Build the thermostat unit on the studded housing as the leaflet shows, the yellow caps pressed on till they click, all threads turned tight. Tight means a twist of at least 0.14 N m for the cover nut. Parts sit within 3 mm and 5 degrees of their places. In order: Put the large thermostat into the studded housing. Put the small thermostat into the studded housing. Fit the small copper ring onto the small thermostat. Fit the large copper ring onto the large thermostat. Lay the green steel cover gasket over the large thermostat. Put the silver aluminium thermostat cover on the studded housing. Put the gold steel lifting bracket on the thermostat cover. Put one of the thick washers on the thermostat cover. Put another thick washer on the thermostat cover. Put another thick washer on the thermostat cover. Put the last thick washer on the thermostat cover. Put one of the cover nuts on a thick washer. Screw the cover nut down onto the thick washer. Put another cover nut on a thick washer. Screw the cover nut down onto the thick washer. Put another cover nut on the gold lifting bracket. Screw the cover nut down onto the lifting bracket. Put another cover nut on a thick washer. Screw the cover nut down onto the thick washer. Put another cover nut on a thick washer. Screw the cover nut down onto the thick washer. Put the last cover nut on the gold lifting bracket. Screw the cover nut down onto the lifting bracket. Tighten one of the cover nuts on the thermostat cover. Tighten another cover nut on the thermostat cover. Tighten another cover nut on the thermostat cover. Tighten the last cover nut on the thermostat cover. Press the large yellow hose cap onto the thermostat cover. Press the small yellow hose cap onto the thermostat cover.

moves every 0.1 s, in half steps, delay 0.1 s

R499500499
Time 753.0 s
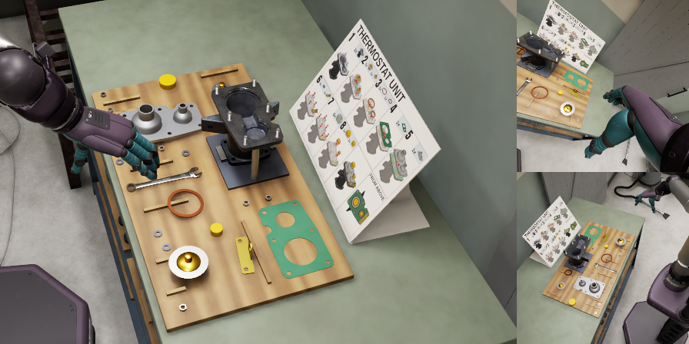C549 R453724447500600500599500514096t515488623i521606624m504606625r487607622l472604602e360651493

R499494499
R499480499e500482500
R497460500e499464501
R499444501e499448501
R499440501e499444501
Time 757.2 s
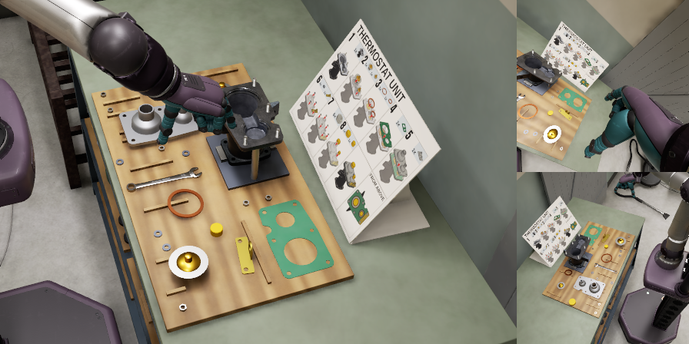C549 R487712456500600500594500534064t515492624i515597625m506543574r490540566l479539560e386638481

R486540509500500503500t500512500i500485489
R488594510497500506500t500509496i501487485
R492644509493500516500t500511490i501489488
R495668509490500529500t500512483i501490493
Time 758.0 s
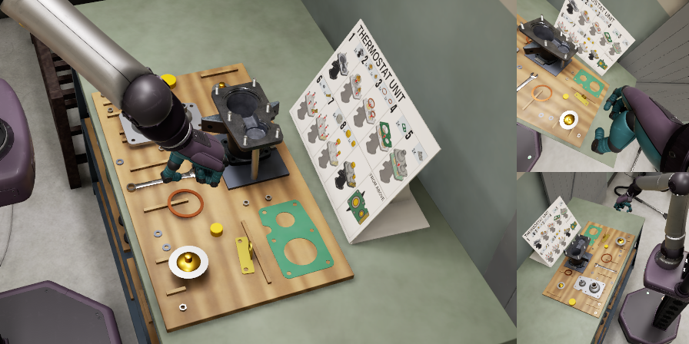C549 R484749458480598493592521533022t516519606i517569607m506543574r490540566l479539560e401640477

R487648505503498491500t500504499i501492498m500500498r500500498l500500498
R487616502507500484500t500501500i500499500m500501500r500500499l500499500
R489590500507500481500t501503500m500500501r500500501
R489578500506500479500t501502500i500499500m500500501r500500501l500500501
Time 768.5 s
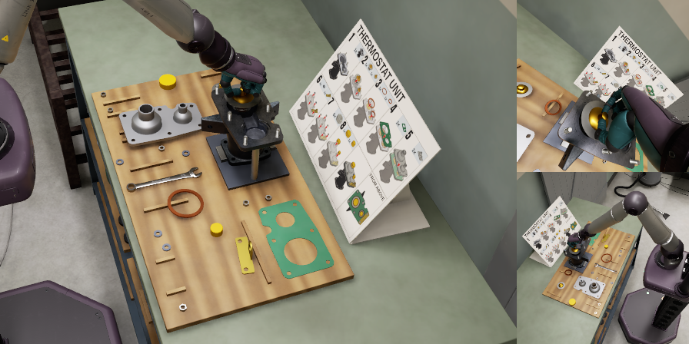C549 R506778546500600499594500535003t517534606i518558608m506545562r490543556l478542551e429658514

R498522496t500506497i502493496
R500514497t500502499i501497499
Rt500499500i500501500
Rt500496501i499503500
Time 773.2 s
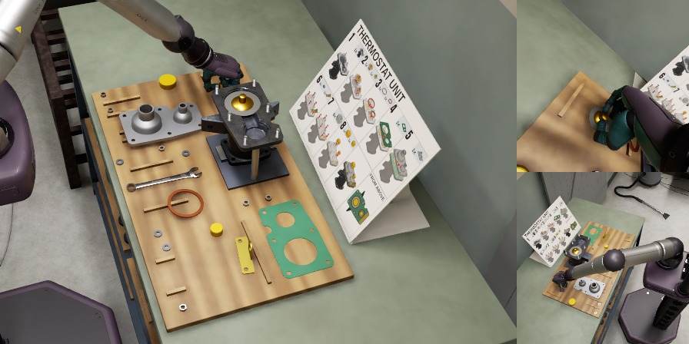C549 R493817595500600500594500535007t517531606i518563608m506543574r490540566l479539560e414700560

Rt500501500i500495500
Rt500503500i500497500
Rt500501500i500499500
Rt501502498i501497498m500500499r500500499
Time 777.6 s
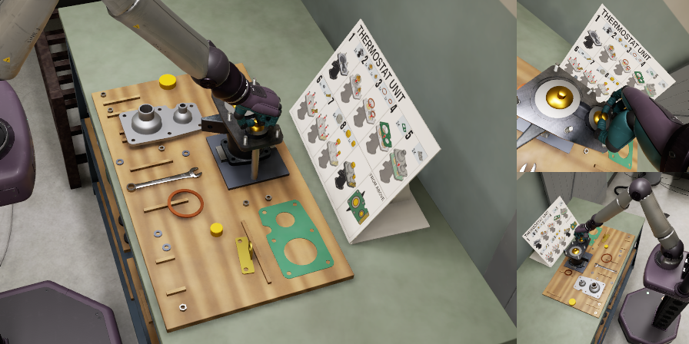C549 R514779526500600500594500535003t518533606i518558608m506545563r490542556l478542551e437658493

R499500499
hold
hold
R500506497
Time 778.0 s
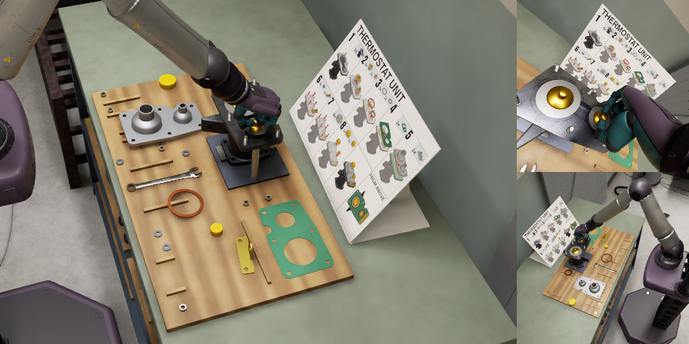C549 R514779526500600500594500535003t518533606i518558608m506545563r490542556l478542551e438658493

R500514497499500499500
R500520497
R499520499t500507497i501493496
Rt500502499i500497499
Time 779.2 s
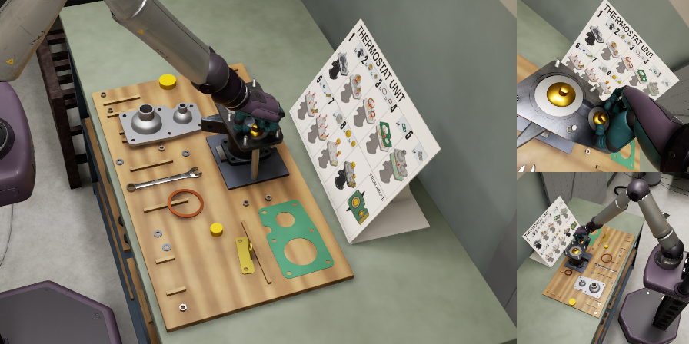C549 R514783525500600500594500535017t517525607i517570608m506542571r490541562l478540556e440660493

Ri500497500m500501503r500500502l501499503
Rr500500502
Rr500500502
hold
Rr500499501l500500501
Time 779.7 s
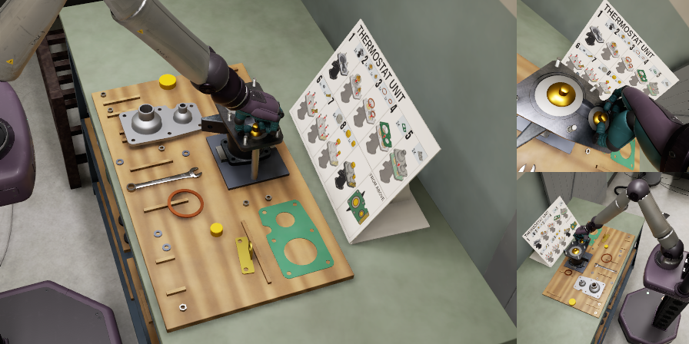C549 R514783525500600500594500535014t517527606i517567608m506543574r490540566l479539560e440660493

Rr500499501
hold
R499478499t498488502i498512501
R499440499t497486507i498516507
R495398506t497487507
R491368519t498493504
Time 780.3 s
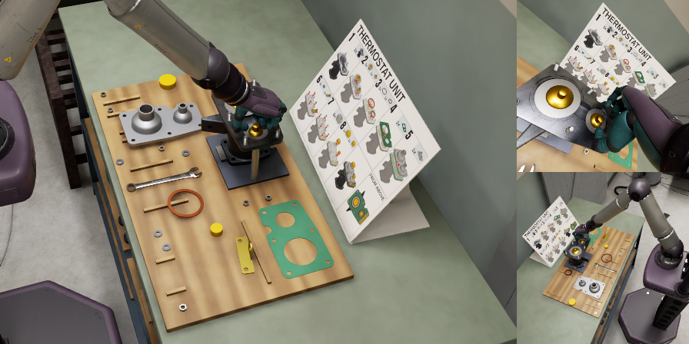C549 R514776526500600500594500535033t515514612i515582614m506543574r490540566l479539560e435656494

R480380556t499496502
R471416604
R460458644500502500500t501499501
R454484665500506500500
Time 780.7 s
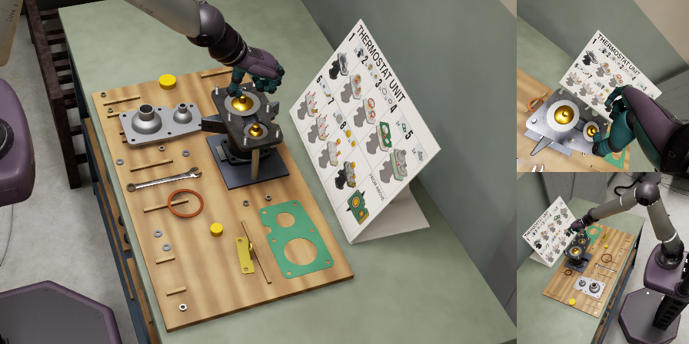C549 R510760539500600500594500534038t514510614i515583615m506543574r490540566l479539560e421651507

R451494668500510500500
R448498671500514500500
R450512667500518500500
R454544657499520499500
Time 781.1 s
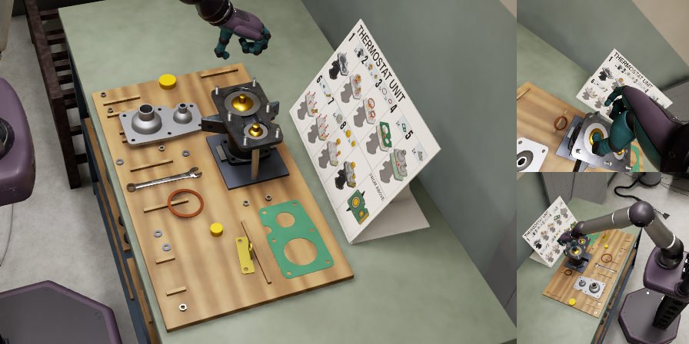C549 R503759564500600500596500529038t515510614i515583615m506543574r490540566l479539560e412655525

R463584627499522499500e445608637
R476628581501522499500e470620620
R488658536501522499500
R497674503501522499500
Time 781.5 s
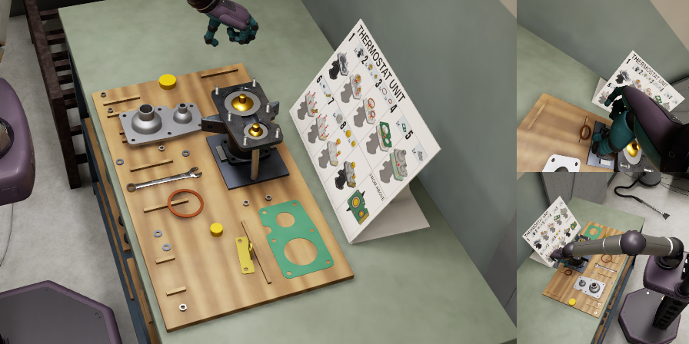C549 R498778585500600500599500515038t515511614i515583615m506543574r490540566l479539560e403676552

R506672479501522499500
R516656451501520499500
R522632430500516500500
R526604423500510500500
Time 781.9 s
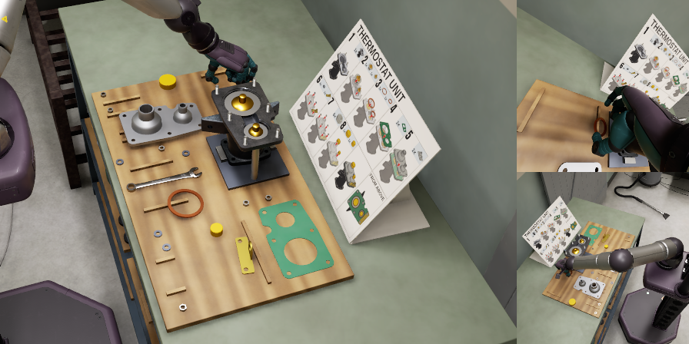C549 R499802581500600500600500505038t515511614i515583615m506543574r490540566l479539560e405691559

R521574434501506501500
R514542459
R505516480501502499500
hold
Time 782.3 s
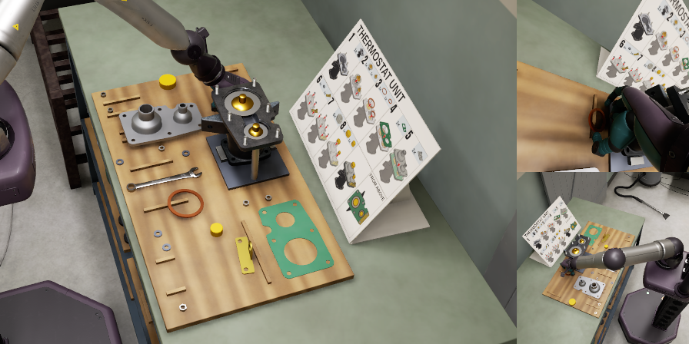C549 R503814571500600500600500501038t515511614i515583615m506543574r490540566l479539560e414698559

hold
hold
hold
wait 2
R498498496
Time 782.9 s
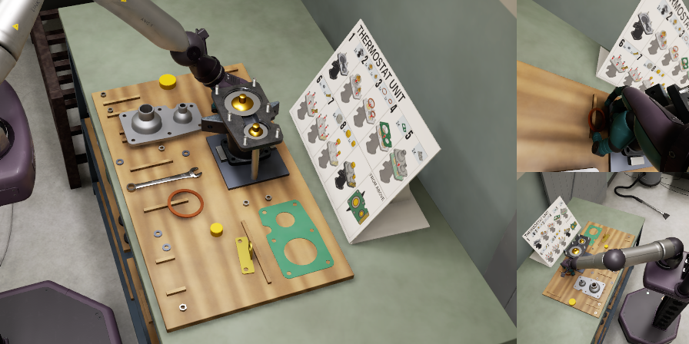C549 R503814571500600500600500501038t515511614i515583615m506543574r490540566l479539560e414699560

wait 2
R503508491519506509500
R505516486534512516500
R508522486542516517500
R507526481539514514500t501503495i501495492
R504518481t501505493i501495493
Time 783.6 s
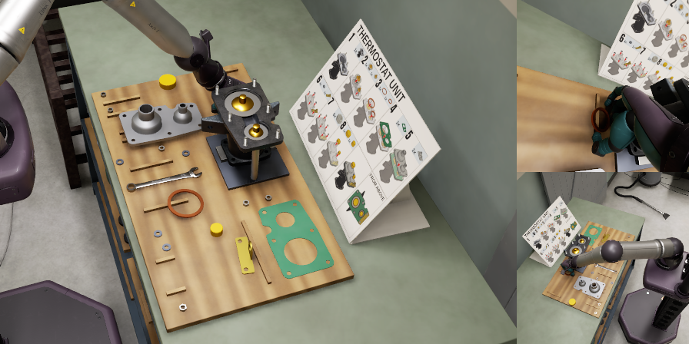C549 R503817573494599513600506497038t515511614i515583615m506543574r490540566l479539560e427694551

R502518477519508507500i501495494
R502516474514506505500t500504496i500495499
R501518473t501504499i500498500
Rt500503499i500498499m500500499r500500499l500501499
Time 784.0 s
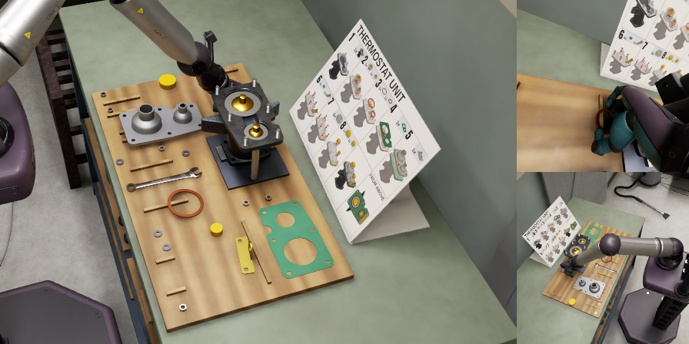C549 R503818574493598518600508495028t516516607i516576608m506543574r490540566l479539560e429694550

Rt501506499i501496499m500500497r500500497l501500497
Ri501495499l501500497
Rm500500497r500500497l501501497
Rt500498500i500502501m500500503r500500502l500500502
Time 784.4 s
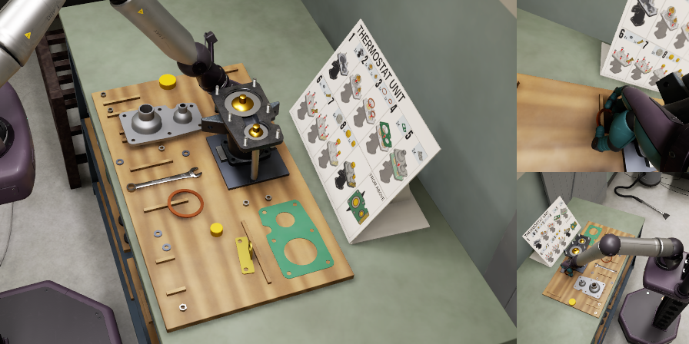C549 R503818574493598518600508495022t516522606i517572607m506543572r490540564l479539557e429694550

Ri499503501r500500502
hold
Rr500500501l500500502
R501510470t499491507i499511508r500500501l500500502
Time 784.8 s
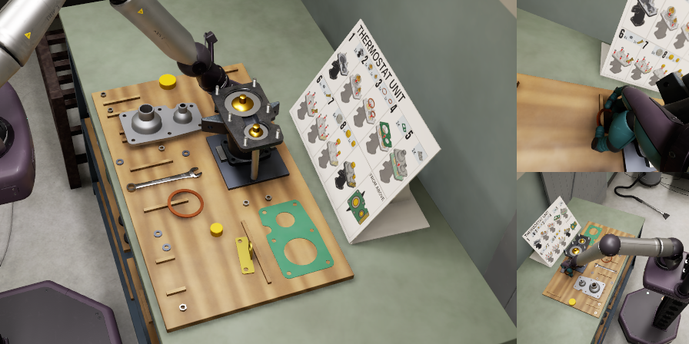C549 R503818574493598518600508495024t516520606i516574608m506543574r490540565l479539559e429694550

R501506470i498512509
R501500470i498514508
R502492469t499497503i500503502l500500499
R502482469i500498499
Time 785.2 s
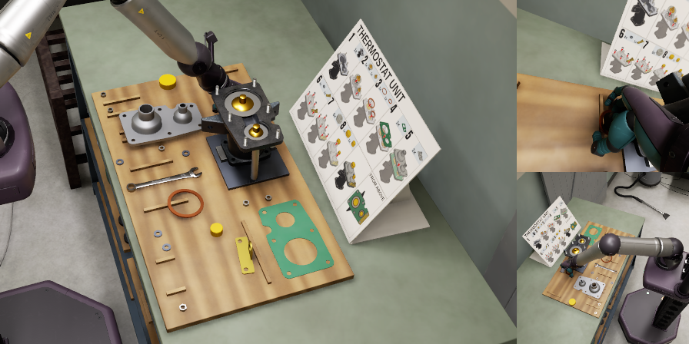C549 R503818574492598519599509495039t515511613i514587617m506543575r490540566l479539561e429693549

R503470470
R505464469
hold
hold
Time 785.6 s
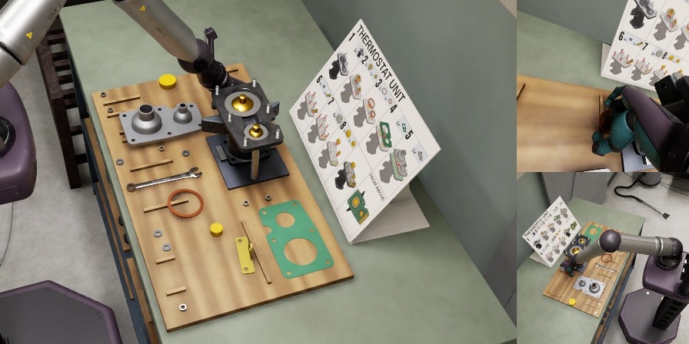C549 R502815575491598520599510496038t515511615i515584615m506543575r490540566l479539560e430690547

hold
hold
R508488474
R505488480507506498500
R508488477496504499500
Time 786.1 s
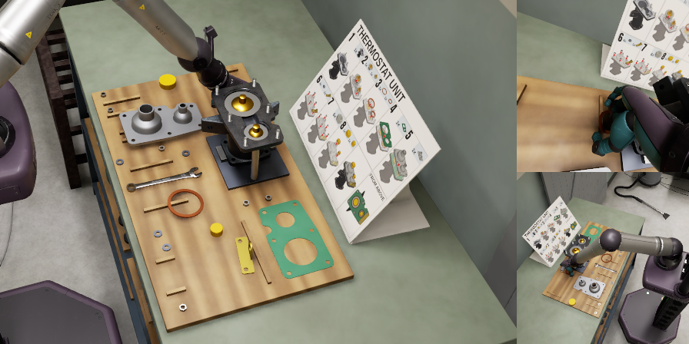C549 R502815575490597520599511496038t515511615i515584615m506543575r490540566l479539560e430689546

R511488474482500499500
R512488473472498498500
R513488474466496498500
R515484478465496497500
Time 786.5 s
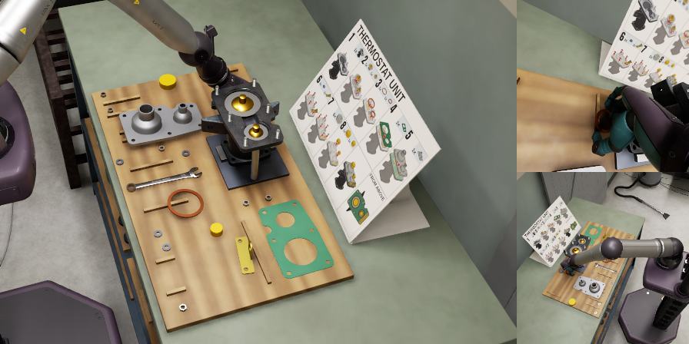C549 R503814572491599505599509496038t515511615i515584615m506543575r490540566l479539560e421695555

R509490484462494500500
R510492487462494497500
R508490491463492498500
R505492494473494499500
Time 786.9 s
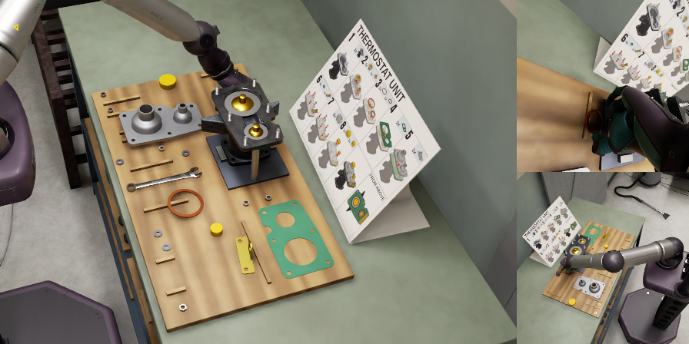C549 R505813568492598482600508498038t515511615i515584615m506543575r490540566l479539560e413704562

R503494497
hold
hold
hold
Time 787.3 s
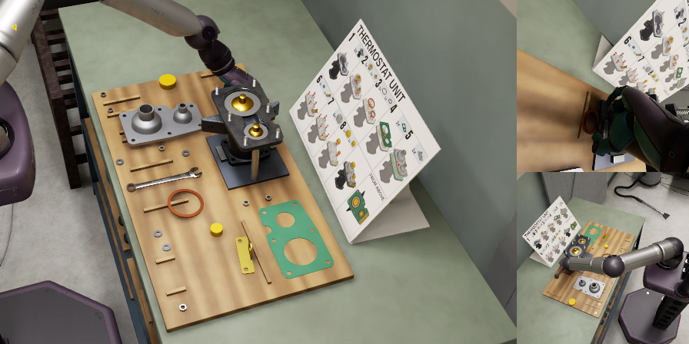C549 R505812568492597476600508499038t515511615i515584615m506543575r490540566l479539560e412707563

hold
hold
R499498499
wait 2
R493504502494488495500
R490510505490474490500
R487516502487464488500
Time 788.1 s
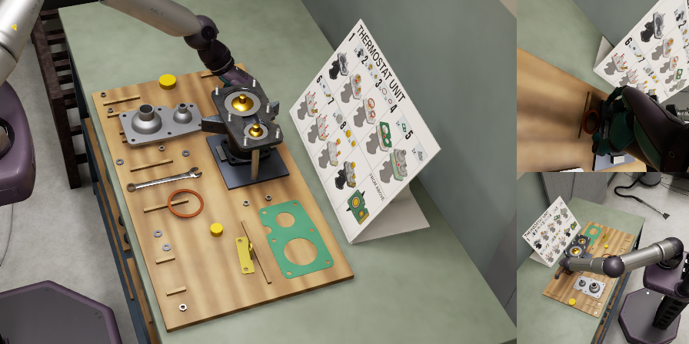C549 R505813569494596474600507502038t515511615i515584615m506543575r490540566l479539560e412707563

R489516498485462486500
R490516496487462485500
R491516495488462486500
R494520495493470487500
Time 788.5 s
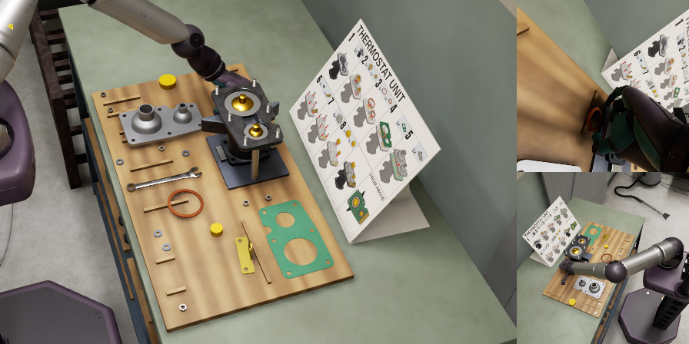C549 R504815569508594467597500523038t515511615i515584615m506543575r490540566l479539560e406710565

R497524492494480492500t500503495i501495493
R498522493t501504493
R498514496t501504493i501495494
R498508496t501504496i501496498
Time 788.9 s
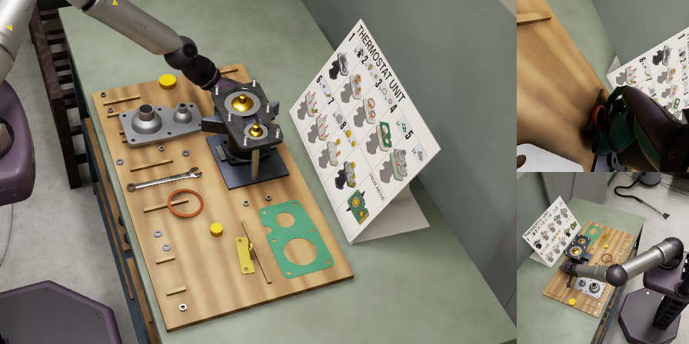C549 R504819568516592465594497534031t516515608i516578608m506543575r490540566l479539560e404714566

R500506497t501505498i501496499
Rt500502500i500499500m500500499r500500499l500500499
R499502499t500503500i500497499m500500497r500500497l501500497
hold
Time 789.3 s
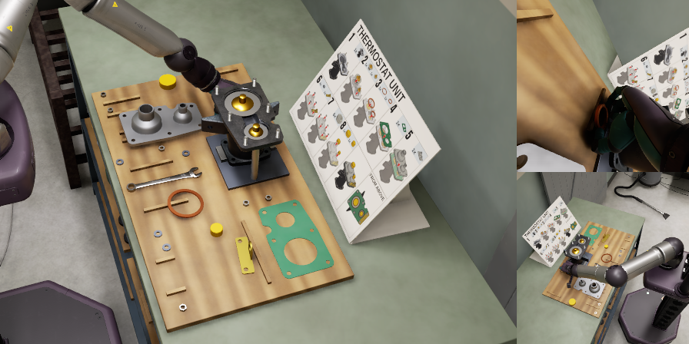C549 R504820568516592465594496534029t516517607i516577608m506544573r490540565l479539559e404714566

Rt501505499i501495499m500500497r500500497
Rm500500497r500500497l500500497
Rt501506499i501494499m500500497
Rt501505499m500500497r500500497
Rm500500497r500501497l501501498
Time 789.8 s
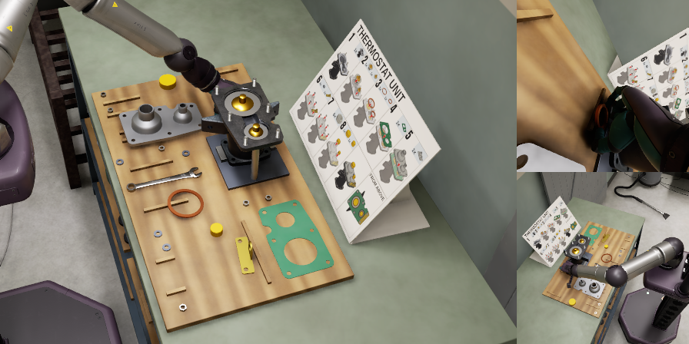C549 R504820568516592465594496534028t516517607i516577608m506544569r490540561l479539555e404714567

R499498499
R499494501m500500497r500501498l501501498
R497488503
R495480506m500500497r500501498l500501498
R492468512
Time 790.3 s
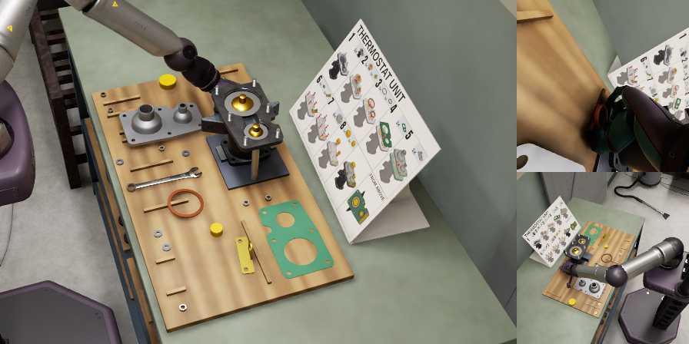C549 R504820568516592465594496534028t516518607i516577608m507544565r490541558l479540553e404714566

R491452519500498500500
R488428527499492499500t500505499i500496499m500501499r499501499l499501499
R485404533497484500500t500498500i500503501m500500508r500499507l500498506
R485402530496482499500
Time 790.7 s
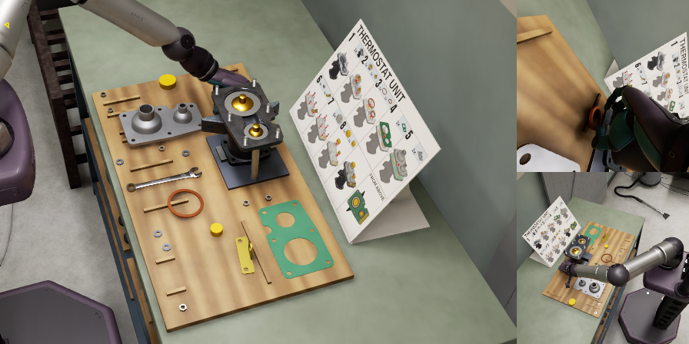C549 R502811572517592465593496536020t516523606i517571606m507544563r490542556l478541551e400705566

R491432519r500499506
R495468506497494500500m500500505
Rr500500502l500500502
Rr500500502
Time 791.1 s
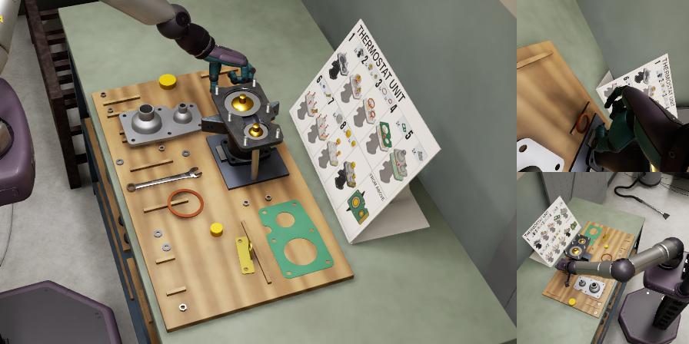C549 R501801575520591464590497543024t517520606i517574608m507543573r490540563l479539557e399698564

Rr500500502
Rt500499502i499501503
Rt502494511i498509512
Rt501485517i498522516
Rt497475515i499527512
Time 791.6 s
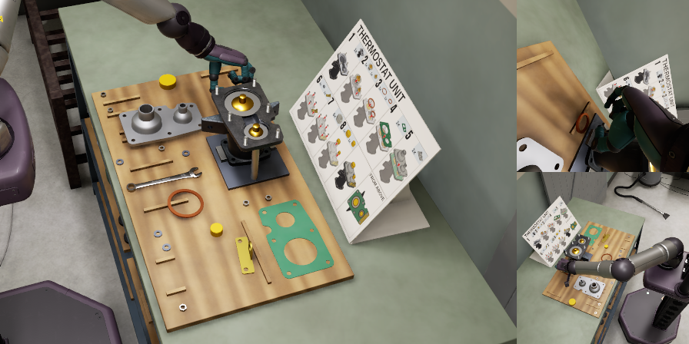C549 R501800575520591464590497543031t518516613i515580616m507543574r490540565l478539559e399698564

Rt499476507i501517505l500500501
Rt499483500
Rt500493498i501503499
Rt499497499i500503499
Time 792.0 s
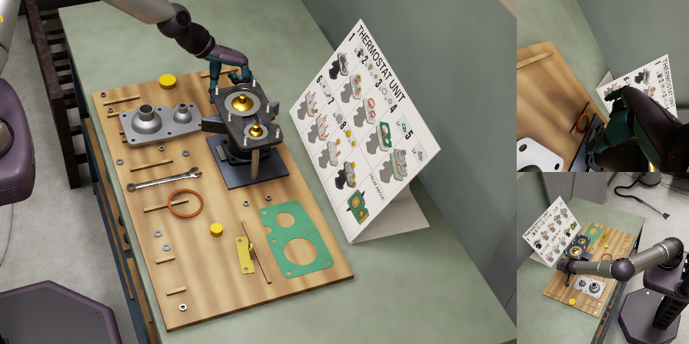C549 R501800575520591464590497543067t516491624i515603625m507543574r490540566l478539560e399698564

hold
hold
hold
R503512491507504504500t500504501i500498501
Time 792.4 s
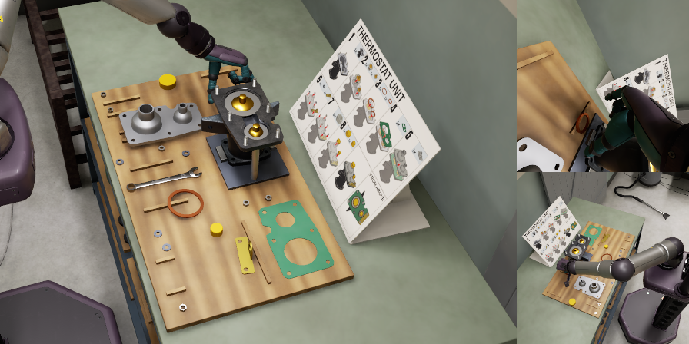C549 R501800575520591464590497543072t515488623i515606624m507543574r490540566l478539560e399698564

R507526487514508508500t500517502i500489502
R512538481522512512500i500489501
R514542480523514513500t500513500i500486500
R512542481519512512500t500499500i500498500
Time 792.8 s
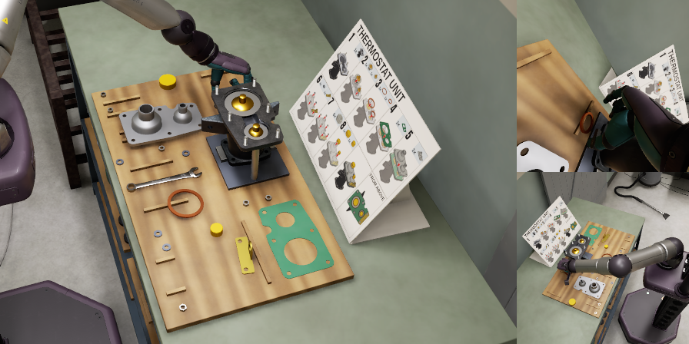C549 R502806573513595472593498537049t515504625i516593625m507543574r490540566l478539560e407697561

R509538484513508507500t500505500i500493501m500500499r500500499l501500499
R505526489t500503500i500496500m499500500r500500501l501500500
Rt500507500i500494500r499500500l501500499
R500504494501500501500t500508500i500494500m500500497r500500498l500500498
